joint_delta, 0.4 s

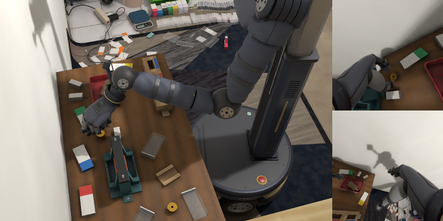R joints 98 18 -78 100 -117 97 -103, 542 6 403, 0 0 -100, 100 0 0, 96, tips 15 -12 123, 21 106 124, 4 106 125, -13 107 122, -28 104 102. L joints 16 12 -7 93 -7 -77 35, 577 287 50, 0 -1 -100, -89 -46 0, 37, tips 15 -21 124, 24 -73 125, 6 -73 125, -10 -40 66, -21 -39 60. Torso joints 750. Camera 360 993 1029, 0 -62 -79, -100 1 -1

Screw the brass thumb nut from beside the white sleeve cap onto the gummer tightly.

L496499500493499512502501t500500500i500500500m500500500r500500500l500500500
